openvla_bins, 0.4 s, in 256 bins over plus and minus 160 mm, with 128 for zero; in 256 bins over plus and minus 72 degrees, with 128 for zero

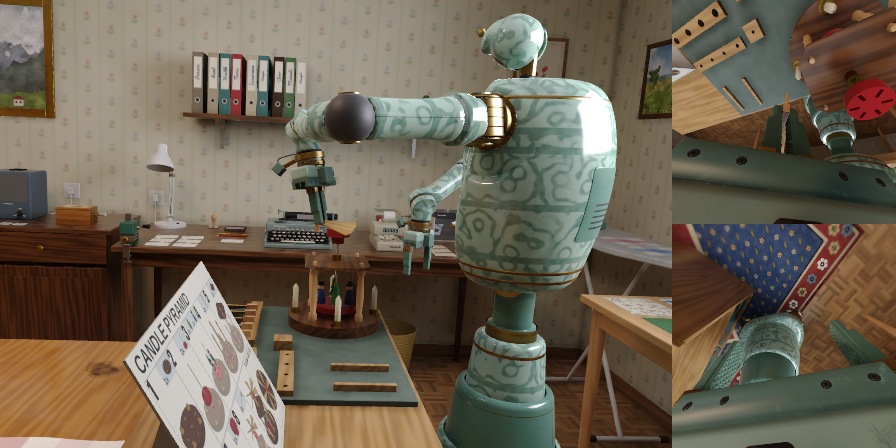R 257 140 1769, -6 99 15, 62 -8 78, 110. L -35 -12 1278, 17 99 -1, 55 -9 83, 7. Base. Camera 483, 5 -99 -15

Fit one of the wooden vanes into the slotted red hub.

128 128 128 128 128 128 255 170 118 185 129 119 126 0 128 128 128
